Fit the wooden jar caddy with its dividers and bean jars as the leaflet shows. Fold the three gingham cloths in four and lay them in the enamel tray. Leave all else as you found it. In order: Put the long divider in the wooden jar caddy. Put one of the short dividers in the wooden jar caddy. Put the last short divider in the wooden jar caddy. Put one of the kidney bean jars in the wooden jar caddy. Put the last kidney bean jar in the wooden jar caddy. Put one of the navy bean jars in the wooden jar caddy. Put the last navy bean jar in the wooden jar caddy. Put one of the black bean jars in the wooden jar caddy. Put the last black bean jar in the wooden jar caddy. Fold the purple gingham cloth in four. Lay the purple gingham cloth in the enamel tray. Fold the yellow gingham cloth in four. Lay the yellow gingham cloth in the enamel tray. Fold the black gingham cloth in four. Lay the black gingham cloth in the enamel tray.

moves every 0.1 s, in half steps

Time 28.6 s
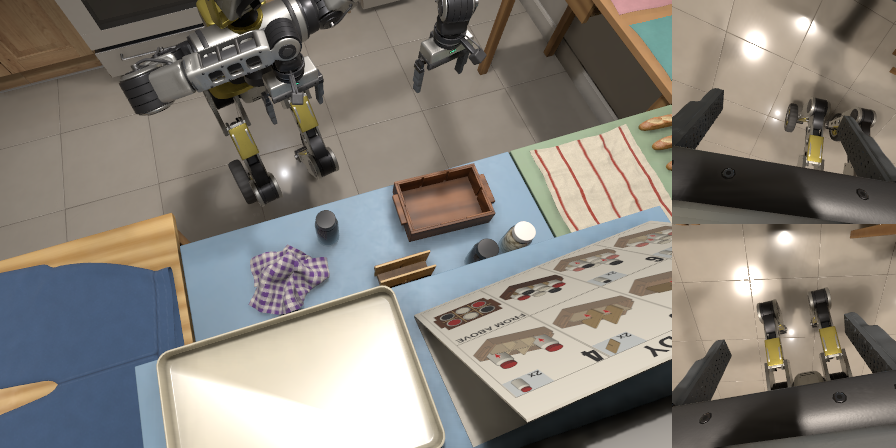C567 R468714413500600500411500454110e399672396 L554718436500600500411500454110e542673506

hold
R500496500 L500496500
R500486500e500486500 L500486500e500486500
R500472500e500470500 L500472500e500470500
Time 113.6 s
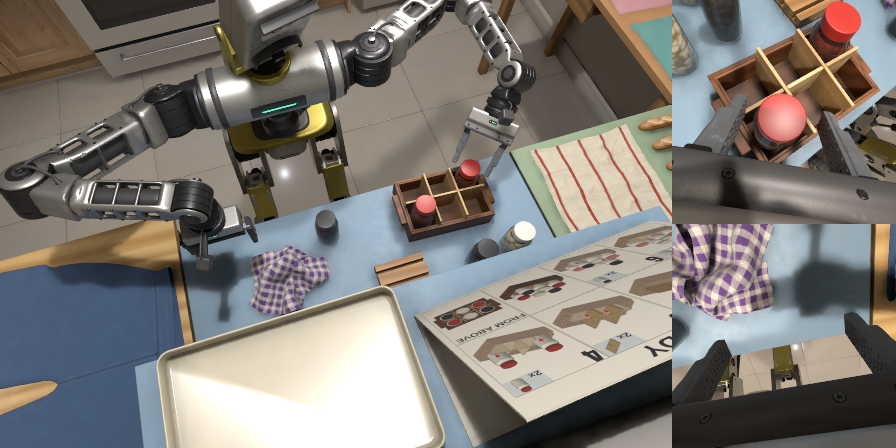C567 R432720330500600500404500473110e360665338 L569726378464571440414499550069e563688478

L512452490507498495500
L520464474514498493500
L528484457521498490500
L534500446527496488500
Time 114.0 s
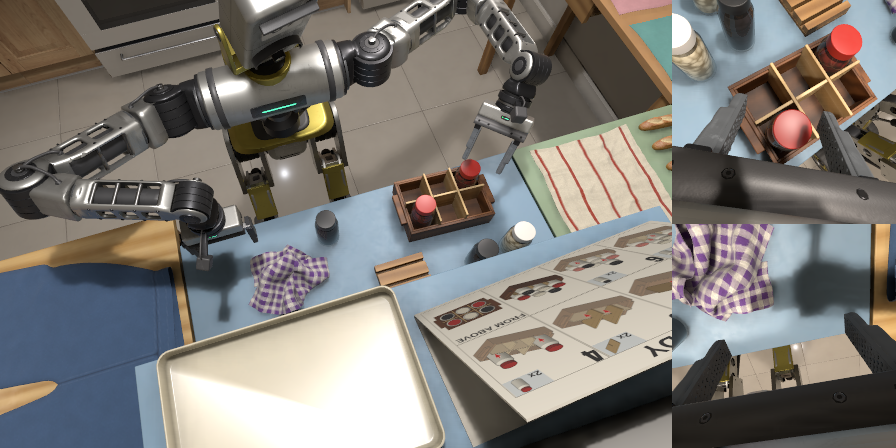C567 R432720330500600500404500473110e360665338 L574718373469579447413499549069e570685471

L538504441530496484500
L538504441530496484500
L536504440530494484500
L538504441528494484500
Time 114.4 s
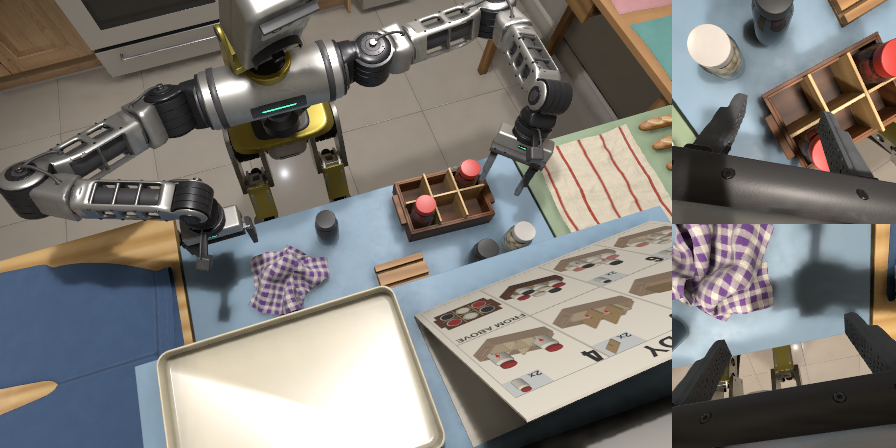C567 R432720330500600500404500473110e360665338 L582719360481592466411498546069e582684448

L538504441528496484500
L538504441530496486500
L537504443530496484500
Re500500500 L534506446528496484500e497496395
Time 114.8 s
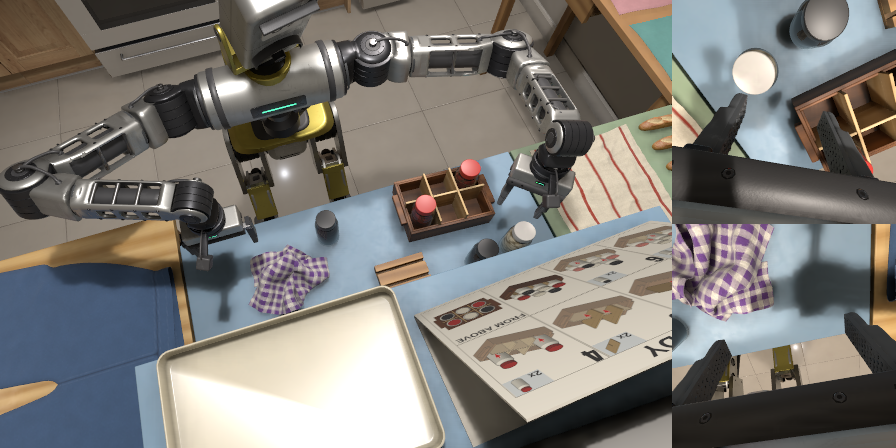C567 R432720330500600500404500473110e360665338 L590720346492599488409498542069e586687422

L528518457521496486500
L521534470514498491500
L512552484507500495500
L504558493
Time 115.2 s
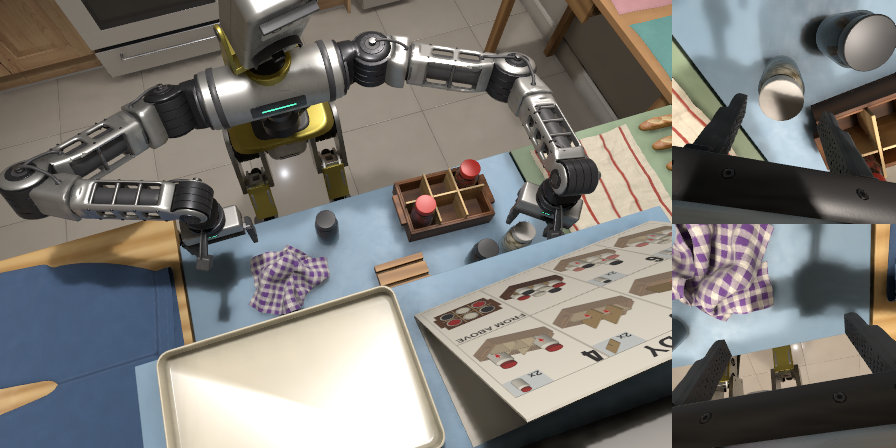C567 R432720330500600500404500473110e360665338 L595727339499600500408499540069e585688409

L500548500
L500532502
L500516500
hold
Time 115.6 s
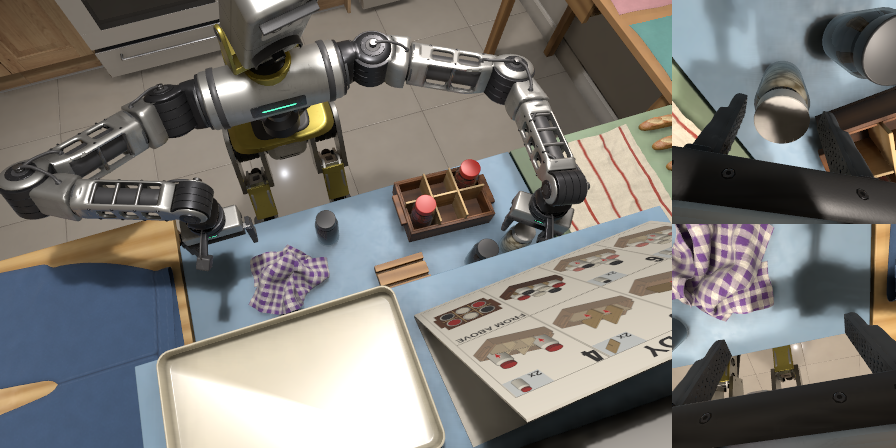C567 R432720330500600500404500473110e360665338 L595735339500600500409500540069e585690410

hold
hold
L500500500500500500489
hold
hold
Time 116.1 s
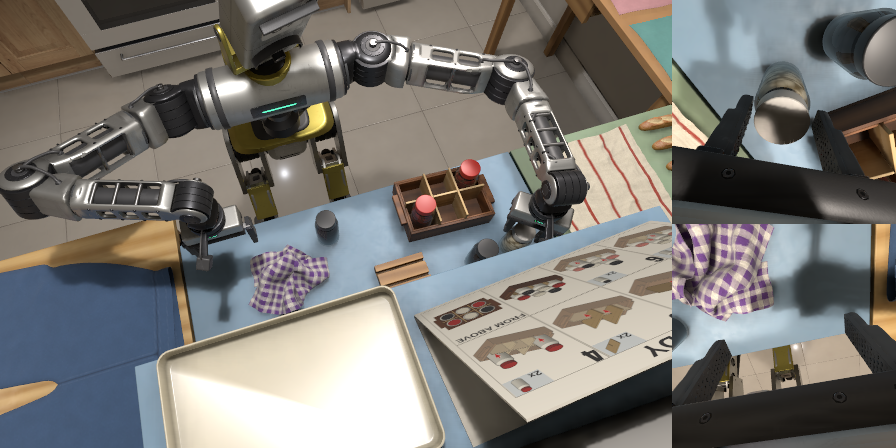C567 R432720330500600500404500473110e360665338 L595735339500600500409500540058e585690410

hold
L502500500500500500490
hold
L500500500
hold
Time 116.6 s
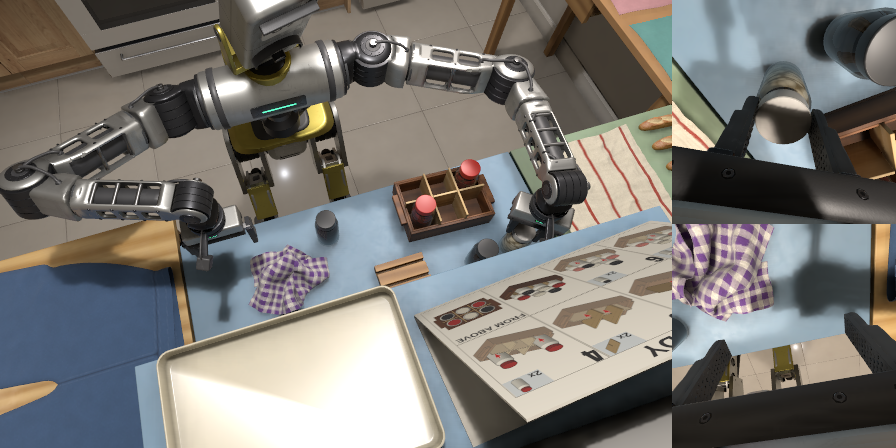C567 R432720330500600500404500473110e360665338 L595735339500600500409500540048e585690410

L500500500500500500460
L500500500500500500460
L500500500500500500490
L500500500500500500490
L500500500500500500490
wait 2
L498488500
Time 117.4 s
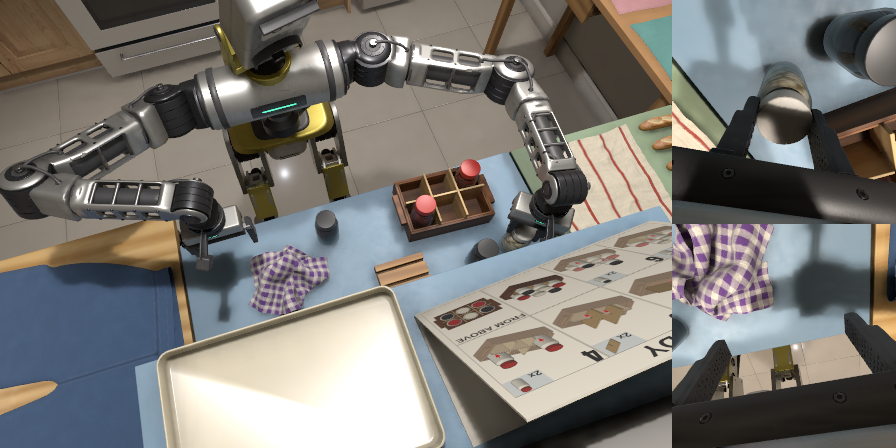C567 R432720330500600500404500473110e360665338 L595735339500600500409500540046e585690410

L498474500
L500454500
L500438502
L497428503
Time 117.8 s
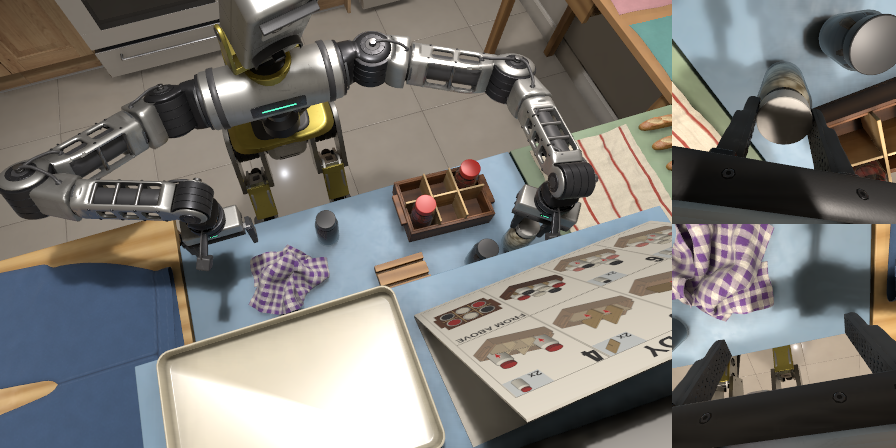C567 R432720330500600500404500473110e360665338 L595726339500600500409500540046e584688409

L494426507
L480434518500502500500
L465444529
L457456538500504500500e504486528
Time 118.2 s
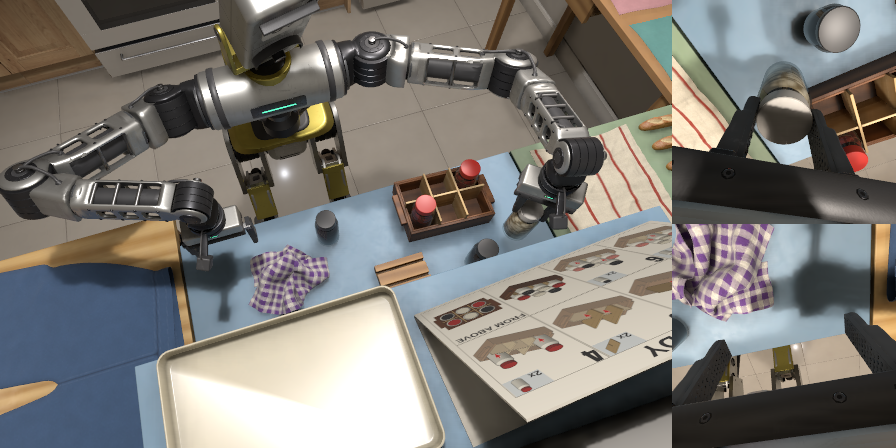C567 R432720330500600500404500473110e360665338 L590712343500600500409500541046e585684410

L450464542e505486534
L447468544500504500500e504490536
L445470543500504500500e502482535
L445476545502504502500e502484537
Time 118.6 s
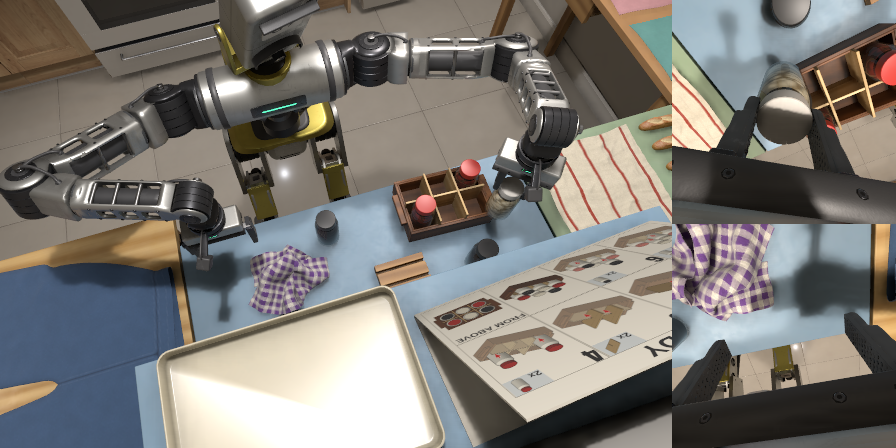C567 R432720330500600500404500473110e360665338 L579705353500600500410501544046e586681418

L445482547502506502500e500486535
L444488549500506500500e500494535
L444492551500506500500e500498537
L444496551500506502500e499500533
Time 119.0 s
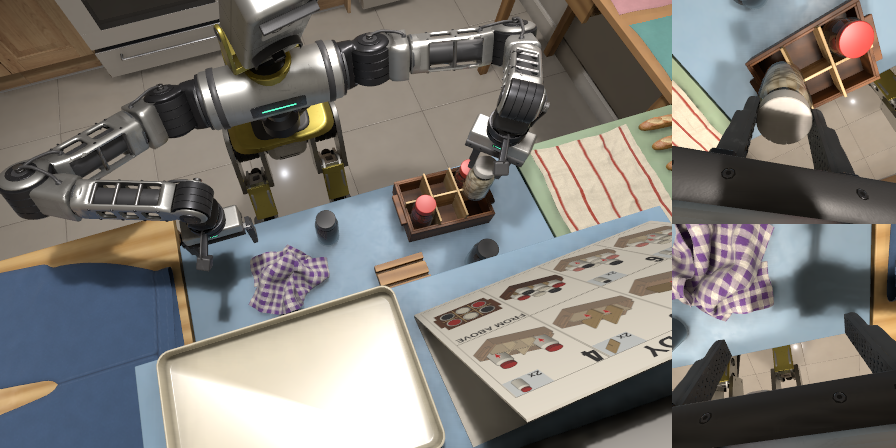C567 R432720330500600500404500473110e360665338 L567702364500600500412500548046e586679426

L444498549500506502500e498500528
L446508548502506500500e498502526
L452520543502506500500
L468538526
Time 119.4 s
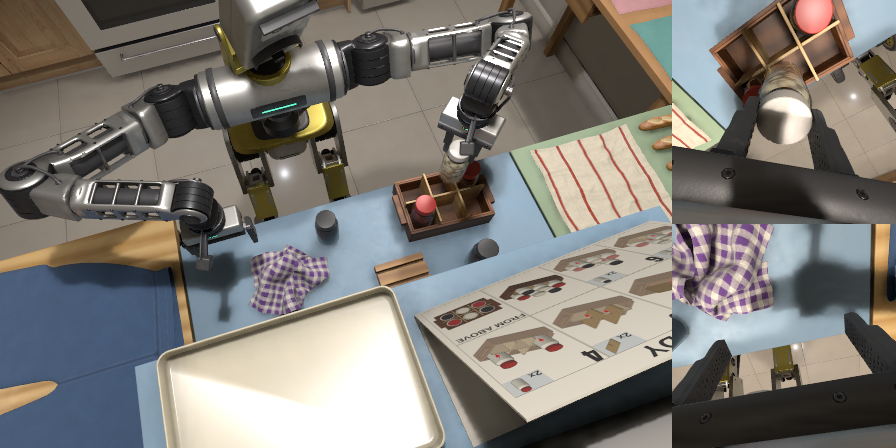C567 R432720330500600500404500473110e360665338 L555704374500600500415500552046e585680432

L487552512
L497546503
L498530500
L498514500
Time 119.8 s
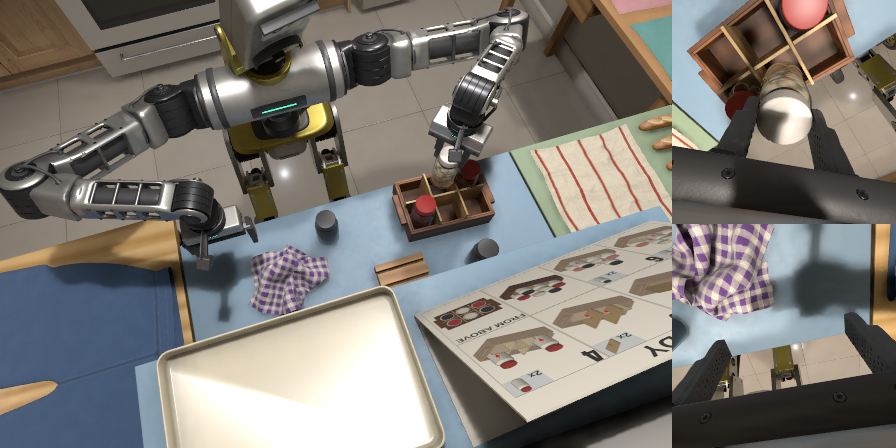C567 R432720330500600500404500473110e360665338 L554713376500600500415500553046e585683436

hold
hold
hold
L500502498
L501506496498500502500
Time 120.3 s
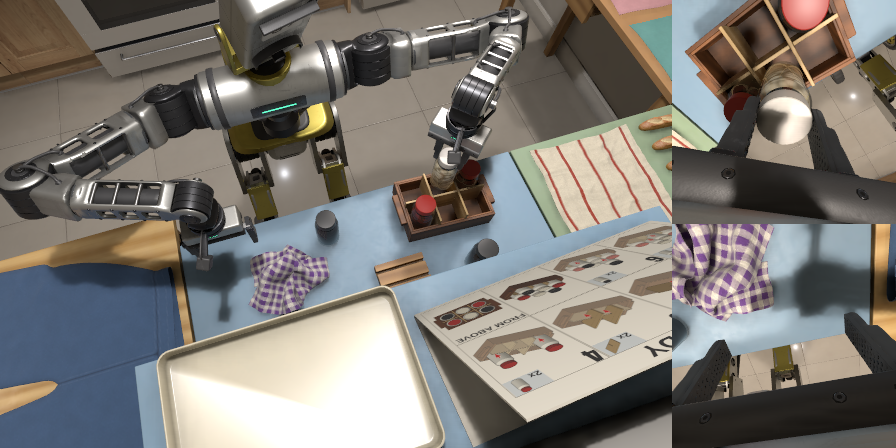C567 R432720330500600500404500473110e360665338 L554714375500600500415500553046e585683436

L500508498
L500510500
L500510500
L500508500
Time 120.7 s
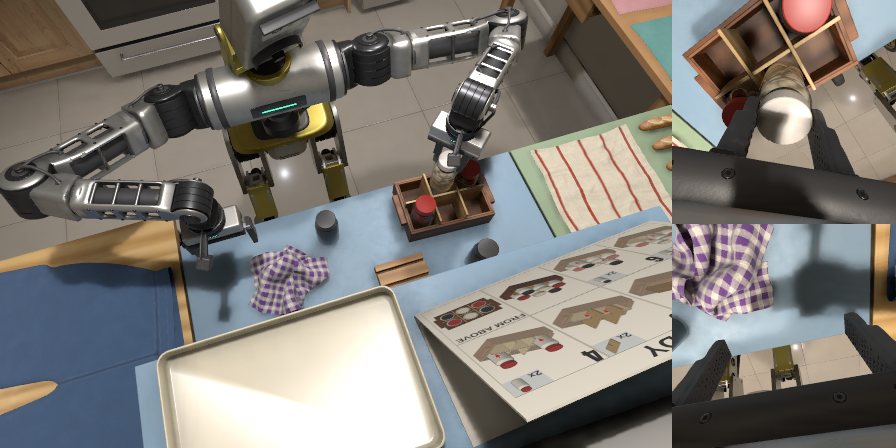C567 R432720330500600500404500473110e360665338 L554717375499600499415500553046e585684437

L500508500
L500510500
L500510500
L500508500
